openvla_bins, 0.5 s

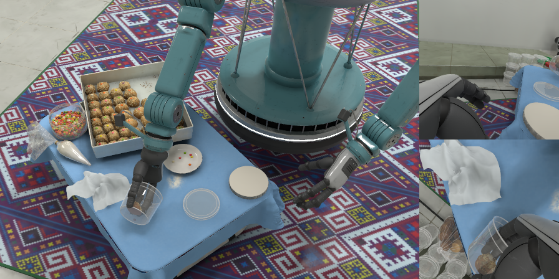R -167 146 941, -33 85 -41, 9 46 88, 31, tips 15 24 124, 21 69 125, 4 70 125. L 222 107 1034, -74 32 59, 24 -69 68, 92, tips 15 7 124, 21 -100 125, 4 -100 125. Camera 851, 2 -70 -72

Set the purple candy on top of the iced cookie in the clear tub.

128 127 130 120 126 130 42 128 128 128 128 128 128 128 128 128 128 128 128 128 128 128 244 128 128 128 128 128 128 128 128 128
